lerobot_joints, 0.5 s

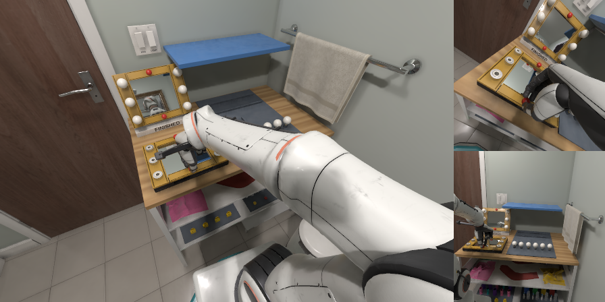R joints -12 -21 134 -14 36 -1, 482 103 61, -2 0 -100, 99 13 -2, 11, tips 21 52 175, 33 84 177, 9 85 176, -14 57 87, -30 57 78. Torso joints 335. Base. Head -20 45. Camera 17 129 584, 67 -24 -71, -34 -94 0
{"j1.pos": -12.1, "j2.pos": -20.7, "j3.pos": 133.9, "j4.pos": -14.0, "j5.pos": 35.8, "j6.pos": -1.5, "grip.pos": 8, "thumb_x.pos": 21.4, "thumb_y.pos": 51.8, "thumb_z.pos": 175.0, "index_x.pos": 33.2, "index_y.pos": 84.3, "index_z.pos": 176.8, "middle_x.pos": 8.7, "middle_y.pos": 84.7, "middle_z.pos": 176.5, "ring_x.pos": -14.1, "ring_y.pos": 57.4, "ring_z.pos": 86.8, "little_x.pos": -30.1, "little_y.pos": 57.1, "little_z.pos": 78.1, "t1.pos": 334.8, "forward.pos": 0.0, "left.pos": 0.0, "turn_left.pos": 0.0, "pan.pos": -19.6, "tilt.pos": 44.9}

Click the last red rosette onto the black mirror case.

{"j1.pos": -12.2, "j2.pos": -20.9, "j3.pos": 133.5, "j4.pos": -14.2, "j5.pos": 36.6, "j6.pos": -1.6, "grip.pos": 8, "thumb_x.pos": 21.4, "thumb_y.pos": 52.6, "thumb_z.pos": 175.1, "index_x.pos": 33.4, "index_y.pos": 85.0, "index_z.pos": 177.6, "middle_x.pos": 8.6, "middle_y.pos": 84.6, "middle_z.pos": 177.5, "ring_x.pos": -13.9, "ring_y.pos": 59.3, "ring_z.pos": 84.1, "little_x.pos": -29.6, "little_y.pos": 57.2, "little_z.pos": 76.2, "t1.pos": 334.8, "forward.pos": 0.1, "left.pos": 0.0, "turn_left.pos": 0.0, "pan.pos": -19.5, "tilt.pos": 44.9}
